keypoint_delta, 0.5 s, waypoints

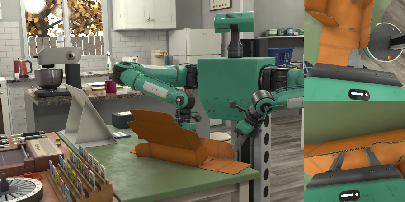R 100 441 1514, -14 98 -16, 77 0 -64, 66. L 304 396 1379, -39 86 32, 65 1 76, 0. Base. Camera 457, -1 15 99, 100 4 0

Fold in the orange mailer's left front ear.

R497519498499500504505499498 L501528545501500501501501501 B500500500
